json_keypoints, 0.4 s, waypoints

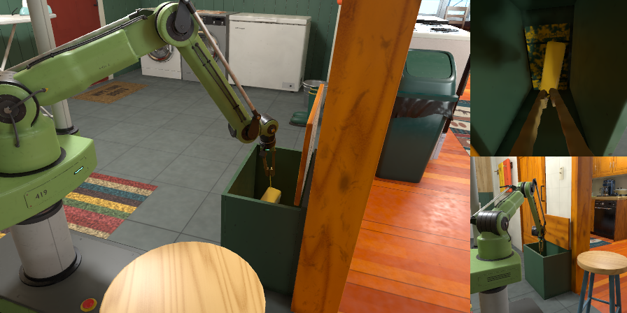R 650 638 406, 9 22 -97, -98 -15 -13, 3. Camera 863 -615 1141, -26 85 -46, 95 31 3
{"arm": {"points": [638.4, 611.8, 522.6, 660.9, 639.6, 407.5, 638.3, 636.1, 404.5]}}

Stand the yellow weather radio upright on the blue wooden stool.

{"arm": {"points": [643.2, 610.1, 546.0, 664.5, 637.7, 430.8, 644.9, 634.7, 428.1]}}
